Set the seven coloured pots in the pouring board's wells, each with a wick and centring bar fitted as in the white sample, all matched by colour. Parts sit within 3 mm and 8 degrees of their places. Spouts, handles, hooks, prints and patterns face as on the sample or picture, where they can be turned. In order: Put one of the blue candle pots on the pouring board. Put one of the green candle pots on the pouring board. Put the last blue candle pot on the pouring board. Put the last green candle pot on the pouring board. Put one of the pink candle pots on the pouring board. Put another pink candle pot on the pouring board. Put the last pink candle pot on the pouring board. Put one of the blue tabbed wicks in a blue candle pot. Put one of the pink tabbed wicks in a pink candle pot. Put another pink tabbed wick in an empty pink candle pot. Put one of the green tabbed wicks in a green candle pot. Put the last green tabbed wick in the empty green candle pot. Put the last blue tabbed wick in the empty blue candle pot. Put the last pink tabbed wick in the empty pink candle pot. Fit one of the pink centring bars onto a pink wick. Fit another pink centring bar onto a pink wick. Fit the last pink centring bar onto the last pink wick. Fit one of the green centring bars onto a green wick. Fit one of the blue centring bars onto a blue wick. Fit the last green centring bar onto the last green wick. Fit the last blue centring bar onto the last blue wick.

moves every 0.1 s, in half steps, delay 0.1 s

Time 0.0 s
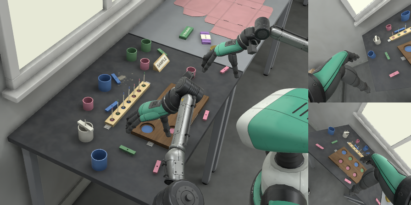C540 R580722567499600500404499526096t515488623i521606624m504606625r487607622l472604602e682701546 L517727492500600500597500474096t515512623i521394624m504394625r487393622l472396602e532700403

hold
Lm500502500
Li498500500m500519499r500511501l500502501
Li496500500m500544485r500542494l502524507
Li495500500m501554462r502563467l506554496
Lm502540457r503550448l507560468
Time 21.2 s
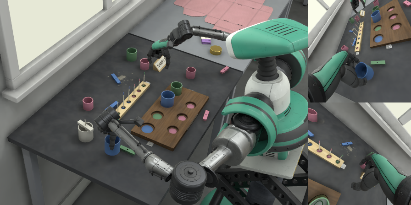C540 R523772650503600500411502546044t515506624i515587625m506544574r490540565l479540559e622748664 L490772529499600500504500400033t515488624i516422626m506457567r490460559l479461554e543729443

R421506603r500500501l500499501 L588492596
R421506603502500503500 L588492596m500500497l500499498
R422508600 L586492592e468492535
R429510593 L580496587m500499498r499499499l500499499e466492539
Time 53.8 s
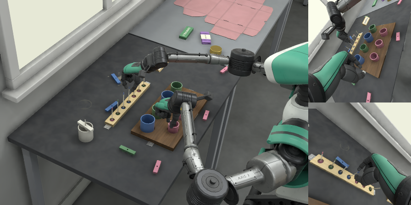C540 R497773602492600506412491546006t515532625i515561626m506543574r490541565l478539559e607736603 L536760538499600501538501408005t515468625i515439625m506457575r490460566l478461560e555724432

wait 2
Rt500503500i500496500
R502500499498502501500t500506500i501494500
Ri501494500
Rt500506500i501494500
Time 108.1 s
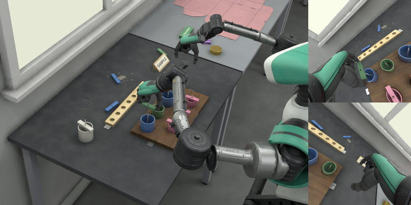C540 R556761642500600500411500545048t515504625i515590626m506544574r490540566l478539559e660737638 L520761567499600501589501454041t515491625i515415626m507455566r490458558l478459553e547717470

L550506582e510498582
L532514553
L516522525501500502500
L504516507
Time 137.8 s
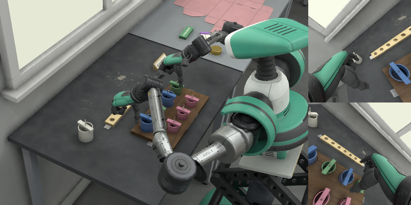C540 R538757606498600501412497547063t515494625i515599625m507543574r491539564l478539559e607735661 L495760543499600500589500454058t515503624i515403625m507456574r490460566l478461559e536728450

R511446576r500500502
R509466561r500501501
R506480539
R502490518r500501501
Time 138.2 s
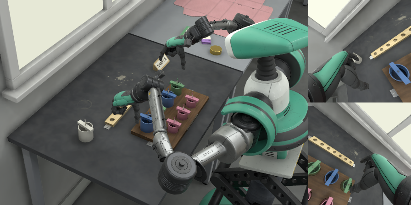C540 R539749618498600501412498547063t515494625i515599625m507543574r491540565l478539560e616732665 L495760543499600500589501454058t515503624i515403625m507456574r490460566l478461559e536728450

hold
hold
hold
hold
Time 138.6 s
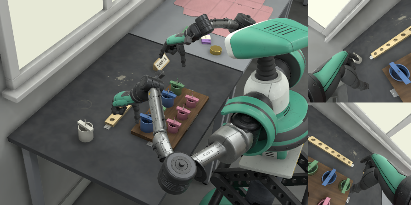C540 R539748619498600501412498547063t515494625i515599625m507543574r491540566l478539560e617732665 L495760543499600500589501454058t515503624i515403625m507456574r490460566l478461559e536728450

hold
hold
hold
hold
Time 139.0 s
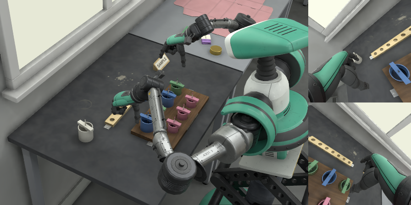C540 R539749619498600501412498547063t515494625i515599625m507543574r491540566l478539560e617732665 L495760543499600500589501454058t515503624i515403625m507456574r490460566l478461559e536728450

hold
hold
hold
hold
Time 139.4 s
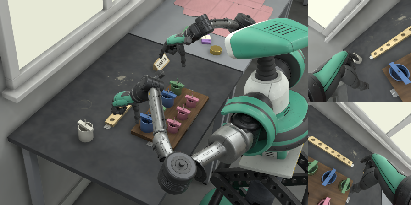C540 R539749619498600501412498547063t515494625i515599625m507543574r491540566l478539560e617732665 L495760543499600500589501454058t515503624i515403625m507456574r490460566l478461559e536728450

done
